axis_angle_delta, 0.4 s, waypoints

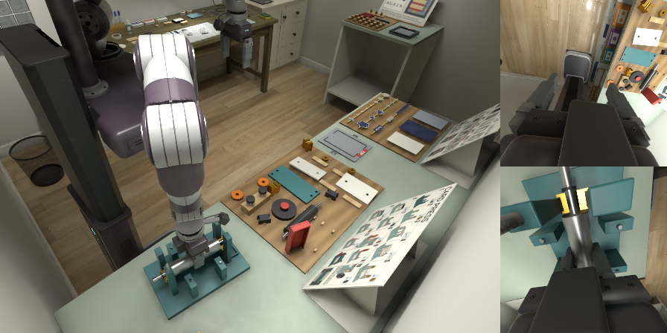R -52 -386 915, 0 0 -100, 16 99 0, 35. L 411 -43 1232, 0 0 -100, 0 -100 0, 94. Base. Camera -274 -776 1679, 53 49 -69, 71 -70 5

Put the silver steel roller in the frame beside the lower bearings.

right position: 0.0 0.0 -0.6; gripper: 2.5
left position: 0.0 0.1 0.0
base: 0.0 0.0 0.0
